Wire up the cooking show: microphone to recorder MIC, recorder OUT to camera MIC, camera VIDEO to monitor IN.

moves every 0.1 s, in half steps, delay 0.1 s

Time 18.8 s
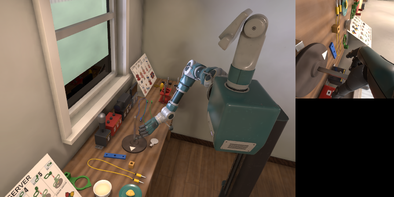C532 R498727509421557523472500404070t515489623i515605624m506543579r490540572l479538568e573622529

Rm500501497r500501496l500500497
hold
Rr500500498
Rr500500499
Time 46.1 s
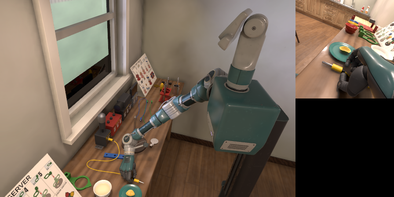C532 R492754439524590465470473409008t519530606i518564608m506543574r490540566l479540559e543664490

Rt498499500
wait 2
R505504497t498499500
Rt498502500i500497500
Rt498504500i500495500
Rt499504501
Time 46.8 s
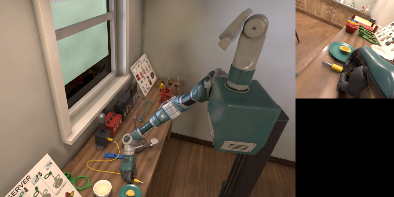C532 R492754439525591465470473408007t519531606i518562608m506543574r490540566l479540559e543663490

Rt499504500i501495500
R503504494t499503500i501495500
Rt499503500i501495500
Rt499503500i500495500
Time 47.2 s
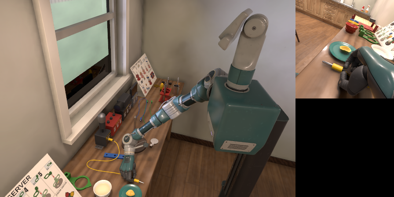C532 R492754439525591465470473408000t519535606i519556608m506543574r490540566l479540559e543664490

Rt499503500i500495500
Rt499503500
Rt499499500i500499500
Rt500502498i501496497r500500499
